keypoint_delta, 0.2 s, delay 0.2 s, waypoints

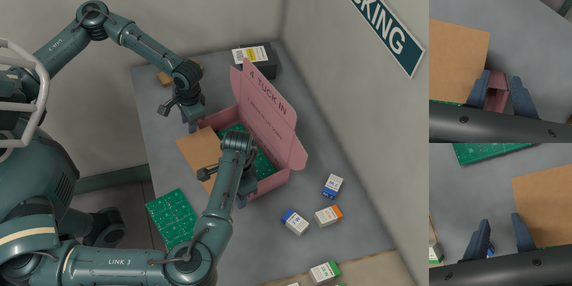R 51 961 552, 3 100 -7, -48 8 87, 33. L -83 963 801, -4 100 5, -48 -6 87, 32. Base. Camera 1821, -1 80 61, 100 1 0

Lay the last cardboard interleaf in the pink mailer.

R550500551501500499495500506 L553501543500501502504500494 B501500500
